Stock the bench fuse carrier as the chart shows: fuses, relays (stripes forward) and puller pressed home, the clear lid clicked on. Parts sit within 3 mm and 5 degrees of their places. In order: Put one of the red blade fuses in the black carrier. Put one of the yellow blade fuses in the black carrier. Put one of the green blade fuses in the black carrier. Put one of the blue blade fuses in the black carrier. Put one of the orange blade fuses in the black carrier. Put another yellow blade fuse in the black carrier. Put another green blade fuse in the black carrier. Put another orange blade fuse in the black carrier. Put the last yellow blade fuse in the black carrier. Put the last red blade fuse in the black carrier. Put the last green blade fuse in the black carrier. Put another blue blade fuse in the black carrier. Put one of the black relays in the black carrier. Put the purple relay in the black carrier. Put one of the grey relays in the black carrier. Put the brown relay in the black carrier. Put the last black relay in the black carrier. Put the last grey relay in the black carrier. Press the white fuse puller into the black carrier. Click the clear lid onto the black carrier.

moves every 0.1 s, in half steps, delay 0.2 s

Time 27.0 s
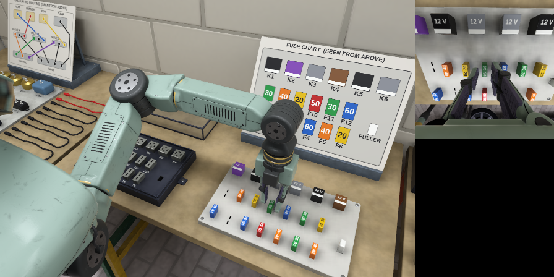C541 R529660367500600500589500454026e448603405

R500510500
hold
hold
hold
hold
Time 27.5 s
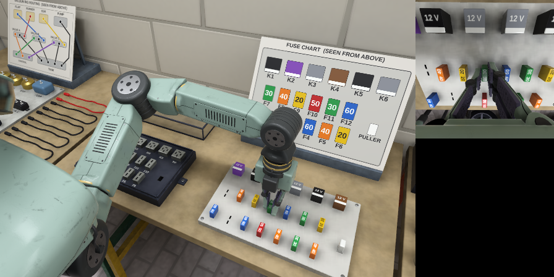C541 R530664367500600500589500454012e448605406

hold
R500486500
R497468501
R492442502
R483422507
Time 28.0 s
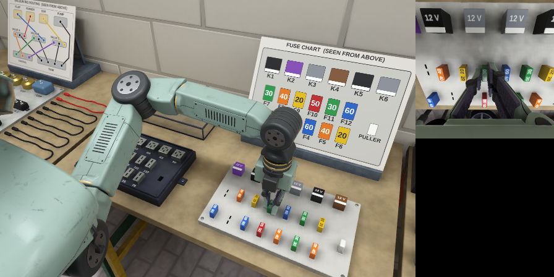C541 R530663367500600500589500454011e448605406

R454420514e455474499
R424432523
R403460532
R392478537
R390494537
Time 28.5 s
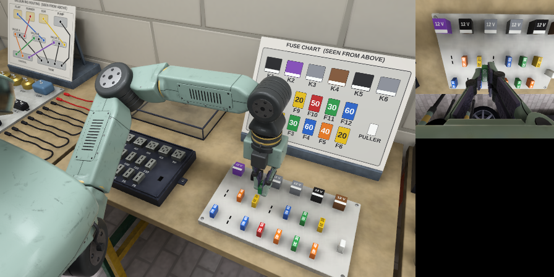C541 R521646370501600500589499454011e438598405

R388500536e387526503
R391502535e390534498
R387502537e386536489
R387500537e384532479
R388500536e378512457
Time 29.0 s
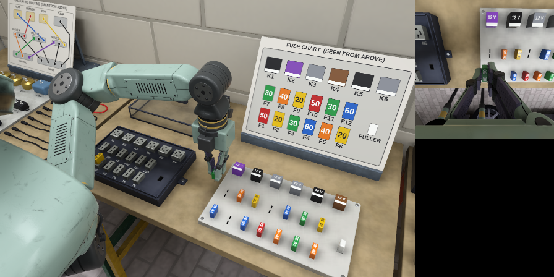C541 R495643379501600500589499454011e408603407

R388502536e376506443
R387502537499500502500e378500428
R390502537e388496417
R387500537e391496406
R388500536e406494400
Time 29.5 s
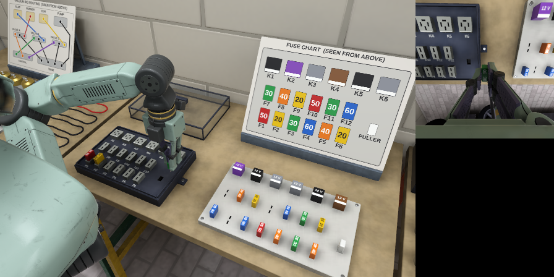C541 R463643389501600500589499454011e377607396

R391500535e419492398
R390504537e431500404
R390508537e441506407
R401520533e454506416
R418530527e467516439
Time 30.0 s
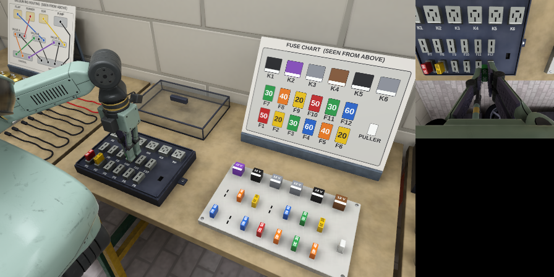C541 R437643398501600500589499454011e352607370

R448536517e478508456
R472536510e488492467
R491528504502500501500e497488480
R499516502
hold
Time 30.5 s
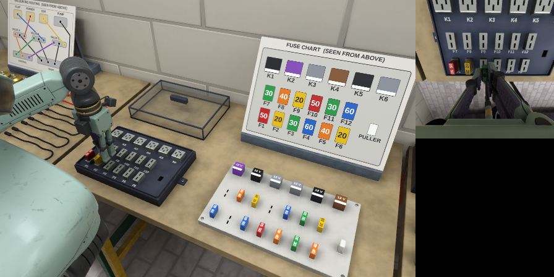C541 R417650405500600499589500454011e344608355

R500502500
hold
hold
hold
R499504502
R499508502
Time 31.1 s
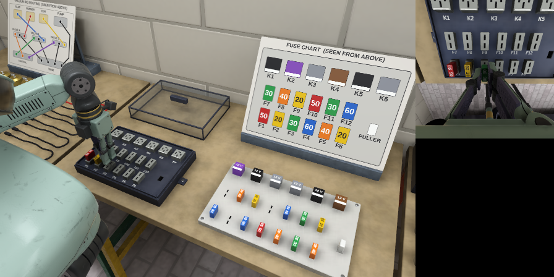C541 R416653405500600500589500454011e343608354

R500512500
R501514498
R500518500
R500522500
R500524500
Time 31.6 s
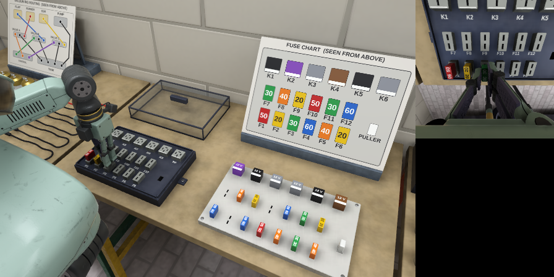C541 R416655406500600500589500454011e343609354

R500526500
R500520500
hold
R500510500
R500502500
R500500500
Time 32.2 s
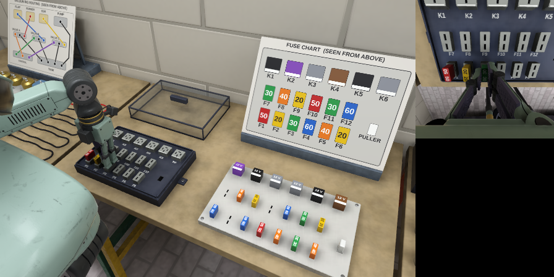C541 R416657406500600500589500454011e343610354

hold
hold
R500500500500500500515
hold
hold
hold
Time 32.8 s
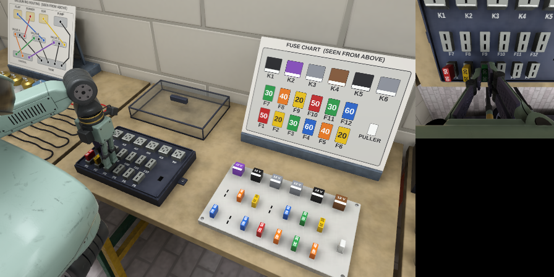C541 R416657406500600500589500454013e343610354

hold
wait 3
R500490500
R500476500
R506458497
R519450490
